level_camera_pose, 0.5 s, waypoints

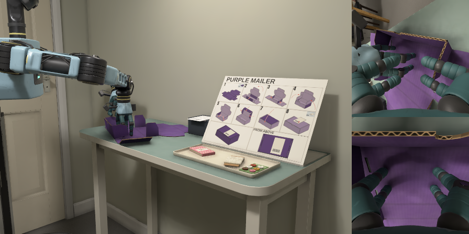R -231 309 1389, 0 100 0, -37 0 93, 76, tips 19 -46 131, 19 46 131, -19 46 131, -19 -45 131. L -283 250 1467, 6 72 -69, -42 65 64, 30, tips 19 23 109, 19 -23 109, -19 -23 109, -19 25 111. Base. Camera 1126, 0 17 98, 100 0 0
R442577597500600500463500593076t500500500i500500500m500500500r500500500 L429563617506572431458565564030t500500500i500500500m500500500r500500500 B500500500

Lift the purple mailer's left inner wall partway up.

R442580597500600500463500593075t500501501i500501500m500500501r500497500 L424560637520579442471561573031t500501501r500498498
